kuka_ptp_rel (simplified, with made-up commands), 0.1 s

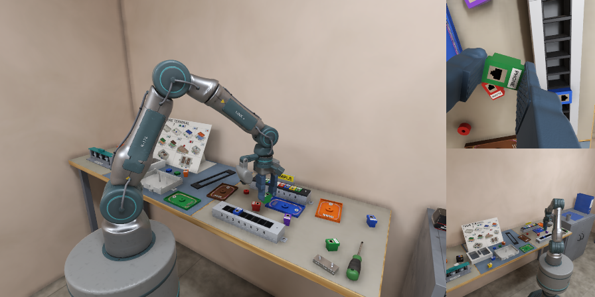R joints 52 20 108 0 51 -101, 338 -396 112, 0 -1 -100, -76 65 -1, 36. Torso joints 119. Base. Camera -509 -547 597, 89 33 -32, 35 -94 0

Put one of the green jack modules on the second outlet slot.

PTP_REL {A1 -0.45, A2 -0.97, A3 0.73, A4 0.12, A5 0.24, A6 9.93}
GRIP(26.7)
